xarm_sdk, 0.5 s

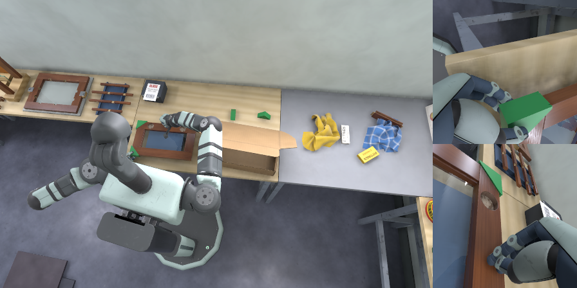R 465 167 69, 1 2 -100, 44 90 3, 0, tips 12 41 102, 19 36 103, 3 37 103, -9 36 47. L 264 299 47, 81 -59 -1, 0 -2 100, 22, tips 13 -20 104, 20 -54 105, 5 -54 105, -9 -36 47. Base. Camera -86 -335 1397, 36 14 -92, 28 -96 -4
right.set_servo_cartesian([465.3, 166.7, 68.8, 178.5, -0.1, 154.1])
right.set_gripper_position(0)
right.move_thumb(12.2, 40.7, 101.8)
right.move_index(19.4, 35.9, 103.2)
right.move_middle(3.3, 37.4, 103.1)
right.move_ring(-8.6, 36.1, 47.2)
left.set_servo_cartesian([264.4, 298.9, 46.6, 90.7, -1.0, 53.7])
left.set_gripper_position(231)
left.move_thumb(12.8, -19.8, 104.4)
left.move_index(20.0, -54.4, 105.1)
left.move_middle(4.9, -54.2, 104.9)
left.move_ring(-9.1, -36.3, 46.6)
base.move(0.0, 0.0, 0.0)

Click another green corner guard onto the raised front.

right.set_servo_cartesian([461.6, 162.6, 54.9, 179.6, -0.1, 154.3])
right.move_thumb(15.5, 55.0, 95.4)
right.move_index(17.1, 31.9, 100.5)
right.move_middle(4.4, 32.1, 100.2)
right.move_ring(-8.6, 36.2, 47.1)
left.set_servo_cartesian([273.8, 291.4, 46.3, 90.7, -0.9, 53.5])
left.set_gripper_position(73)
left.move_thumb(14.8, -43.7, 96.9)
left.move_index(18.5, -43.2, 101.5)
left.move_middle(4.5, -43.5, 100.6)
left.move_ring(-9.1, -36.4, 46.6)
base.move(0.0, 0.1, 0.0)
